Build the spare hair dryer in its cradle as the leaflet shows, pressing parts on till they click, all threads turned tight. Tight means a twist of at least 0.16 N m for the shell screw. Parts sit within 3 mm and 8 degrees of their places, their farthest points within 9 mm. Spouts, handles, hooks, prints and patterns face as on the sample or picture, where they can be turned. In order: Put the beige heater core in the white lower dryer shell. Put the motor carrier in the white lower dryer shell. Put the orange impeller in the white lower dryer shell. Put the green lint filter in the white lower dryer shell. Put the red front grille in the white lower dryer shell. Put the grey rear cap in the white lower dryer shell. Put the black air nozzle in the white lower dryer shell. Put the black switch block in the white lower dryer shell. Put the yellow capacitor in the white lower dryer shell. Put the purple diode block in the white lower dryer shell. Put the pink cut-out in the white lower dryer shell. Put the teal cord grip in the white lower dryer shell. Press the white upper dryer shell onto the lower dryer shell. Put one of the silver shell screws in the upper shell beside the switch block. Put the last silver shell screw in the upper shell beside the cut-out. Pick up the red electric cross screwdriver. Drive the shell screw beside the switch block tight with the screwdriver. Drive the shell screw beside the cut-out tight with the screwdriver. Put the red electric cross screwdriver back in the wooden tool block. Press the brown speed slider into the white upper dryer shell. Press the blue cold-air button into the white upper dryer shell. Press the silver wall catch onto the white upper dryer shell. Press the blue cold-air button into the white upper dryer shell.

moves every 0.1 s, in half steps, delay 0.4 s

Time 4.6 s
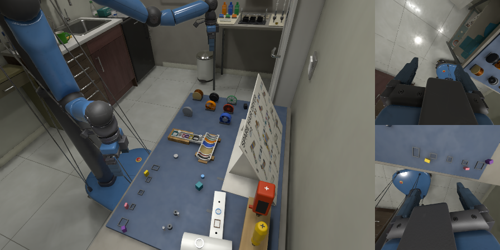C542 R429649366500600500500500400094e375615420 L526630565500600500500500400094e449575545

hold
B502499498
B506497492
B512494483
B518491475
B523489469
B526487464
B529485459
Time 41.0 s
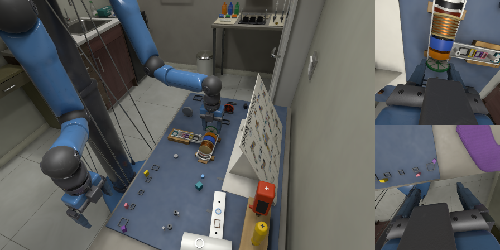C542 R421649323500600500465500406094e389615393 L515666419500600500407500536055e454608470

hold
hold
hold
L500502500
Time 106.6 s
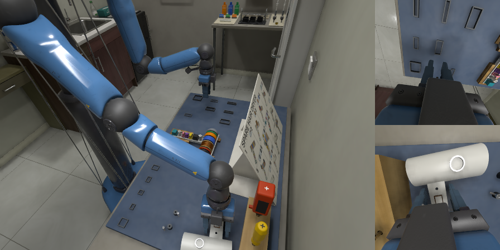C542 R510676315495597474402501520048e446590363 L513656475500600500464500407022e436615490

R498484509502494500500
R497468523502484501500
R493464555504474501500
R486468586504466501500
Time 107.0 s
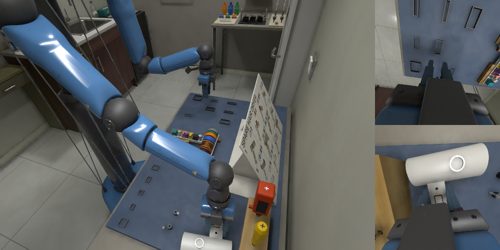C542 R510676315495597474402501520039e446590363 L513656475500600500464500407022e436615490

R482472603504458501500
R482474611504452501500
R483478615504450501500
R483480615504448501500
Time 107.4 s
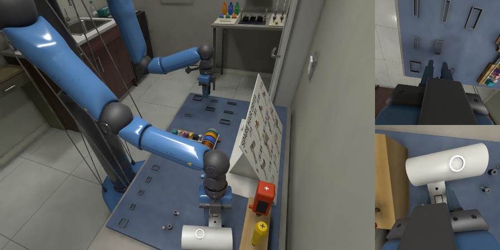C542 R509670323499597476400500505039e439597368 L513656475500600500464500407022e436615490

R483478615502448501500
R483478615502448500500
R483478615501448498500
R483478615500448498500
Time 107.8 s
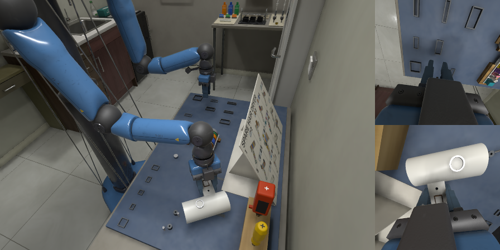C542 R505664348507598480405500469039e425607380 L513656476500600500464500407022e436615490

R483478617498448499500
R483480615497450497500
R484488605499454496500
R489498591497458497500
